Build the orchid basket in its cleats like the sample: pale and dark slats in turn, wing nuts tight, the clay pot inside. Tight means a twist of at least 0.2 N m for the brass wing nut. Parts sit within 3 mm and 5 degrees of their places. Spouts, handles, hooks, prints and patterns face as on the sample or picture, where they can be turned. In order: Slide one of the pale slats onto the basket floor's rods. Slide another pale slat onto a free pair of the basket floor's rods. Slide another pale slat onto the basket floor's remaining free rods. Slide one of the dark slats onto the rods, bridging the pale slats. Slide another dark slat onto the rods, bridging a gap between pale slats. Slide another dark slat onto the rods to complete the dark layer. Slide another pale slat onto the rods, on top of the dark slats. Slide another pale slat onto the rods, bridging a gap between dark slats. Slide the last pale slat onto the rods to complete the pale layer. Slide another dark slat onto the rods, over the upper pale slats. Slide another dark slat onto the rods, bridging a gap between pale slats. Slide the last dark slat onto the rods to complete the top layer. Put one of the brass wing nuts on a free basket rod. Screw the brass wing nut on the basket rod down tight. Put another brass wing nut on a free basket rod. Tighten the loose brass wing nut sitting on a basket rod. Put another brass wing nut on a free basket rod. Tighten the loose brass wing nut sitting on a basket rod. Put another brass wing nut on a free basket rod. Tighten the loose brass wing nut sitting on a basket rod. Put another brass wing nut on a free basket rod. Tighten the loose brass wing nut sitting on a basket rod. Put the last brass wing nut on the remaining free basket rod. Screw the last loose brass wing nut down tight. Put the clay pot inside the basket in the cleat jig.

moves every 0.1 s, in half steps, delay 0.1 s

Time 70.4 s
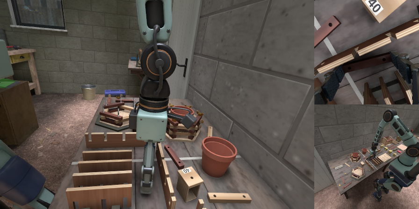C522 R500577330500600500498500400099e477422326

hold
R500488500
R500474500
R500450500
R500430500
R499410506
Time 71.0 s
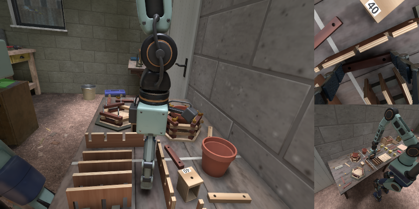C522 R500571330501600500498500400099e474417325

R495404516
R488418542500498500500
R481438573500496500500
R474460595497494501500
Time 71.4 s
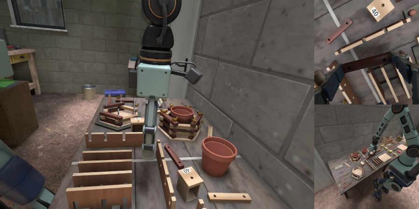C522 R499552335501600501499501400099e460403326

R472478603499492502500
R474492604500494500500
R474498604500494500500
R471500607502494501500
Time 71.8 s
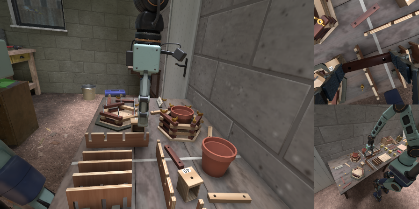C522 R493546356501600500503500400099e451401338

R471500607503494499500
R473500605503494499500
R473502605500492500500
R473504605500492500500
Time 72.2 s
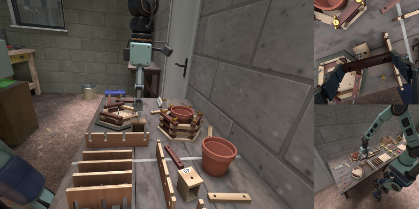C522 R487546379501600500508500400099e445404349

R473506601503494499500
R476512591503494499500
R480518575
R488520546502498501500
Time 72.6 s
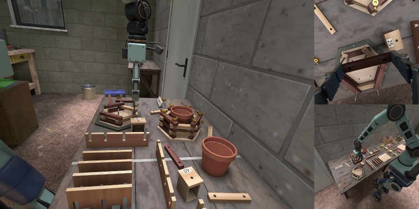C522 R480548403501600500514500401099e440412362

R494516525502498501500
R499510509
R499506502
hold
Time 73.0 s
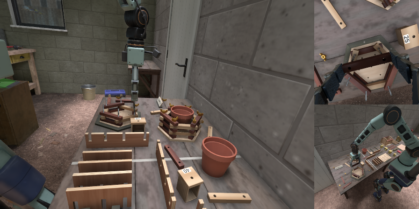C522 R479551408500600500515500401099e440415364

hold
hold
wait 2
R501510498
R501520498
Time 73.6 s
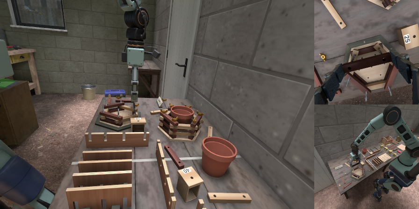C522 R479551408500600501515501401099e440415364

R502522501
R502516501
R501512498
R501508498
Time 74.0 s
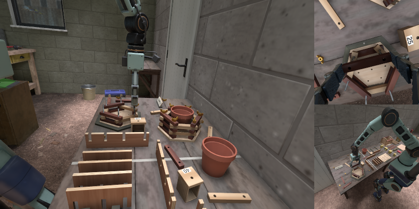C522 R479556408500600500515500401099e442417366

R500508500
R500506500
R500504500
hold
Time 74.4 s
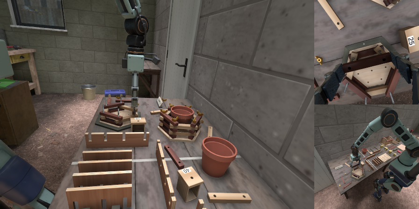C522 R479557408500600501515501401099e442418366

hold
hold
R500512500
R500524500
R500534500
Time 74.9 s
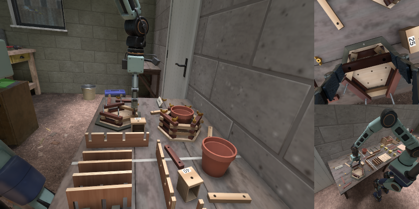C522 R479559408500600500515500401099e442419366

R500536500
R500532500
R500526500
R500516500
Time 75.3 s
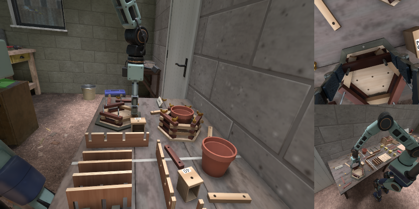C522 R479567408500600500515500401099e445425369

R500508500
R500504500
hold
hold
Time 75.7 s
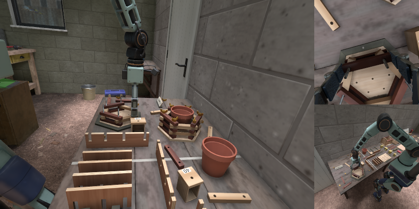C522 R479568408501600501515500401099e445426369

hold
R500500500500500500513
hold
hold
hold
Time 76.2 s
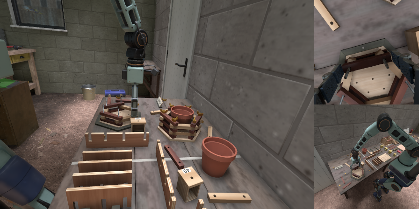C522 R479568408501600501515501401110e445426369

hold
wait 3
R500488500
R500474500
R500452500
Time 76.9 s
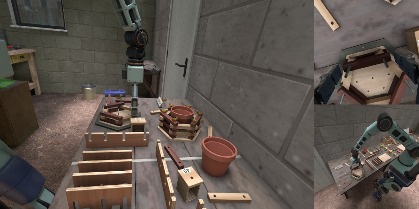C522 R479566408500600501515501401112e445425369

R503434499
R516420493500494500500
R536422484500486500460
R565444472498474499460
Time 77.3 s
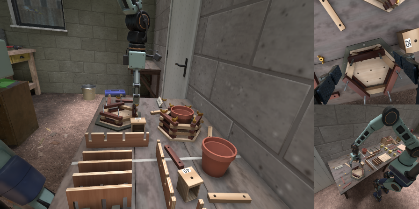C522 R481551407501600501518501402112e442416364

R586468464497462501460e543498468
R597488461499454502460e558514467
R602496457500448500460
R599500458500448500460
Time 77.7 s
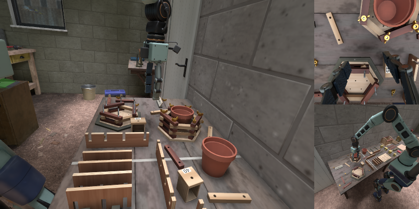C522 R500545399500600500546500411065e450414356

R599498458500448500472
R601500459500448500500
R598500459501448498500
R598502459501448498500
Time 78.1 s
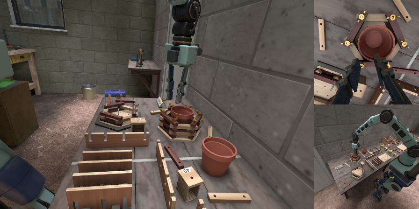C522 R524545389500600500579500439030e467423346

R599502458501450498500
R599506458500458500500
R595512460500468500500
R585532465501482498500
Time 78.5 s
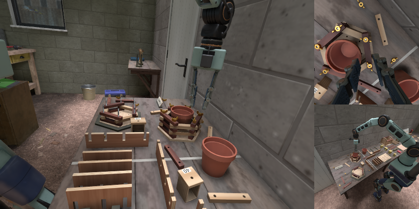C522 R543546381499600500594501465030e476432340

R573552470
R544568482
R515570495
R501554503
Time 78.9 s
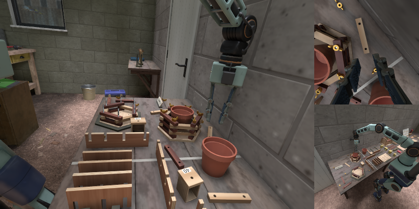C522 R555557375499600501595501470030e484450337

R500532504
R501514503
R500506500
hold
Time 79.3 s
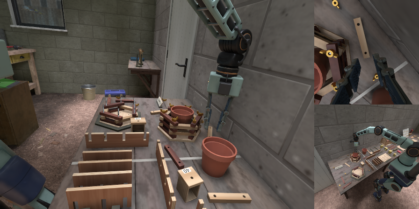C522 R555564376500600501595500470030e485456337

hold
R500512500500502500500
R500526500500504500500
R497536501
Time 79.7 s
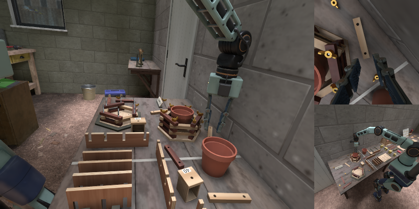C522 R555566376500600501595500469030e485456338

R499538502500502500500
R500536500500502500500
R500528500
R500516500
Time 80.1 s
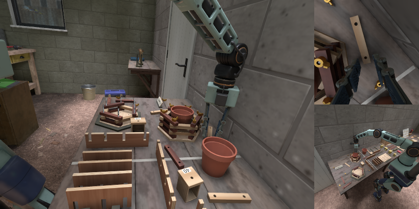C522 R555574376500600500595500467030e486464338

R500508500
R500504500
hold
hold
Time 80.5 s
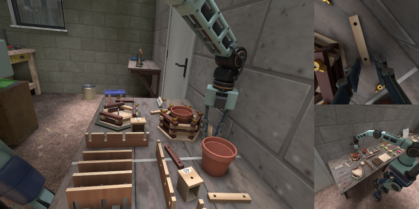C522 R555575376500600501595500467030e486465338

hold
R500500500500502500478
hold
hold
hold
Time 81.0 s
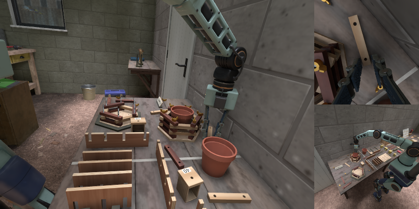C522 R555575376500600501594500467016e486465338

hold
hold
hold
hold
R500488500
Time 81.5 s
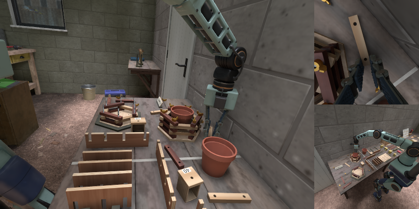C522 R555575376500600501594500467016e486465338

R500474500
R500448500
R500428500
R500406500
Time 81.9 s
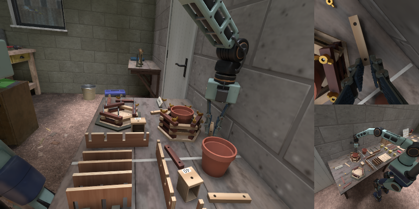C522 R555567376501600501594499467016e485459338

R493398500
R465412504
R432436507
R407462513499506502500
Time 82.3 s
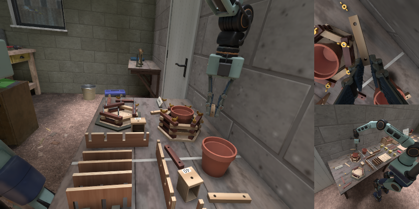C522 R550548376501600501594500466016e482441336

R396482513499514502500
R391496513499518502500
R388498513499520502500
R388500513499522502500
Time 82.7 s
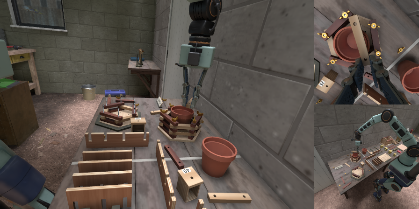C522 R528544379501600501590499457016e471422338

R391500513499522502500
R391500513499522502500
R391500513499522502500
R390500514499522502500
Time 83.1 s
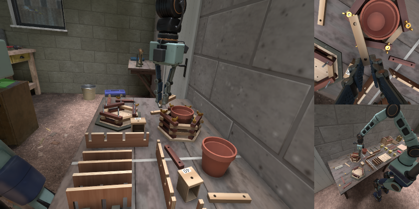C522 R504544382501600500581499442016e460410342

R393500514501522503500
R390504514501522503500
R394508512499520502500
R404512511499518502500
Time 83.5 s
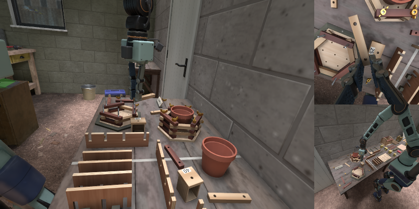C522 R480545385501600501571500429016e447403346

R421516510500516500500
R450518504500512500500
R477518502499506502500
R492512502
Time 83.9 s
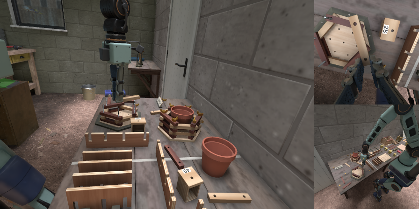C522 R466548387501600500563499422016e438402351

R496506502
hold
hold
R500500500
hold
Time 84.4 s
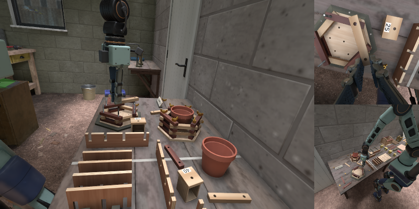C522 R465549387500600500563500422016e439403352

hold
R500510500
R500520500
R500522500501502498500
R500516500
R500512500
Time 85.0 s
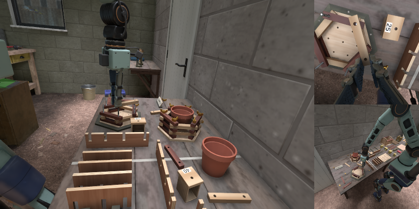C522 R465553387501600500562500421016e440405355

R501510498
R500508500
R500506500
hold
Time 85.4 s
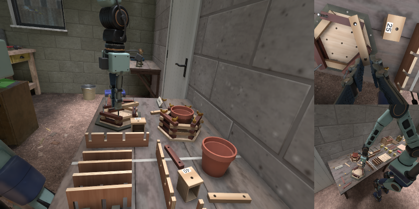C522 R465555387501600501562500421016e441406355

hold
R500500500
hold
R500502500
R500514500
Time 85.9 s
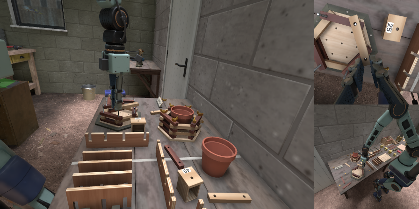C522 R465556387501600501562500421016e441406356

R500526500
R500532500
R500528500
R500520500
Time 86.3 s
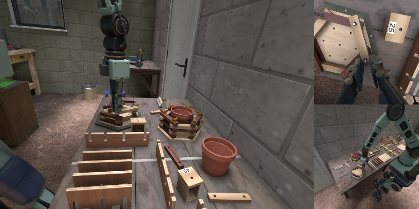C522 R465561387501600500562500421016e443410358

R500510500
hold
hold
hold
R500500500499500502514
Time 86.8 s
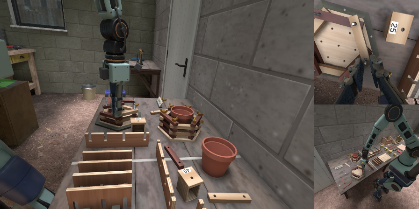C522 R465563387501600500562500421016e444412359

hold
hold
hold
hold
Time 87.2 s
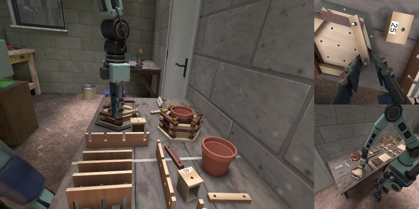C522 R465563387501600500562500421030e444412359

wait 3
R500490500
R500476500
R498454499
R503436495
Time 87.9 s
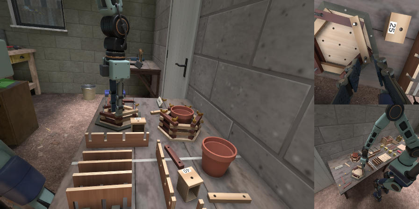C522 R465558387501600500562500421030e442408357

R528434477500504500500
R553446455500508500500e503464450
R571466438500512500500
R576482434500516500500
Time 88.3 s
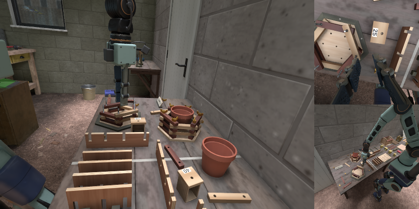C522 R473547380501600501559500419030e441401349

R582492433500518500500
R583498431500518500500
R581502430500518500500
R581500430498518499500
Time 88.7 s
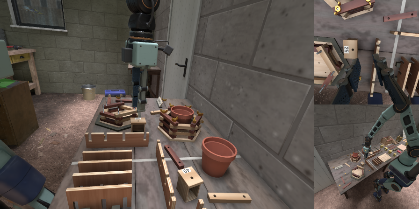C522 R493545363501600501546501411030e452401337

R580500432498518499500
R581500430500518500500
R581500430500518500500
R580500432498518499500
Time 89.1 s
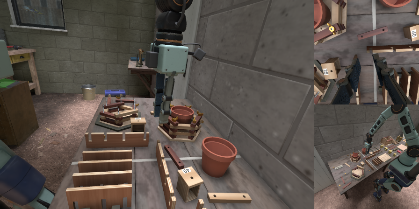C522 R508545350500600501535501406030e458403332

R580500432498520499500
R580500432500520500500
R580502432501518498500
R581504430499518497500
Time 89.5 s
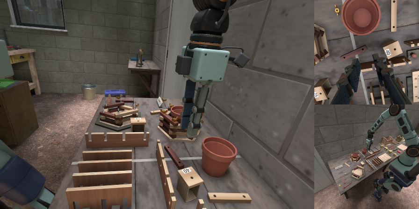C522 R525545335500600500521500402030e467408325

R580508432499518497500
R579516433500518500500
R570538440500516500500
R556558452499512497500
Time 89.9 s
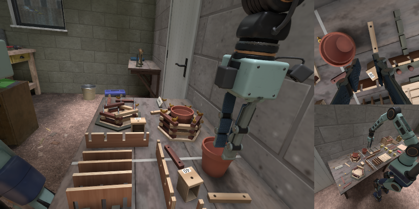C522 R542548320500600500508500400030e476417318

R530570474499506497500
R510570492
R502554501
R501532503
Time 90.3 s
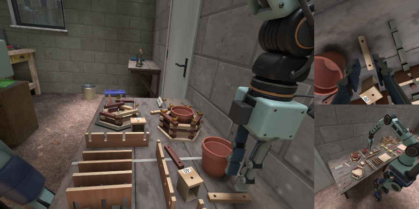C522 R548563315500600500504500400030e485432315

R499514502
hold
hold
hold
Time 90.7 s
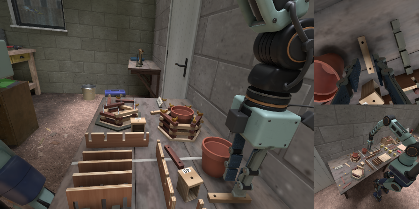C522 R548565316501600500504500400030e485433315

R500510500
R500522500
R500532500
R500536500
R503530499
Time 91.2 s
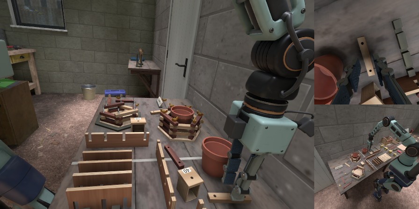C522 R548569316501600500504500400030e486436315

R500524500
R500514500
R500510500
hold
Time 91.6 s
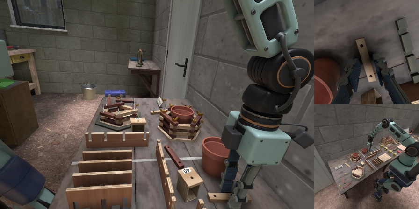C522 R548575316501600500504500400030e488440315

hold
hold
R500500500500500500479
hold
hold
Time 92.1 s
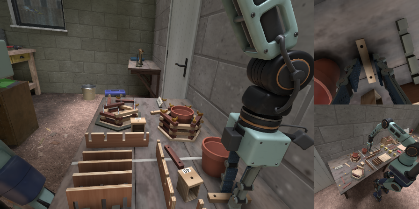C522 R548575316501600500504500400030e488440315

hold
hold
hold
hold
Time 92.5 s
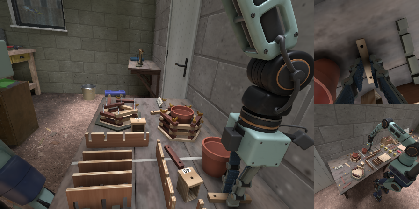C522 R548575316501600500504500400016e488440315

hold
R500490500
R500476500
R500454500
R498434499
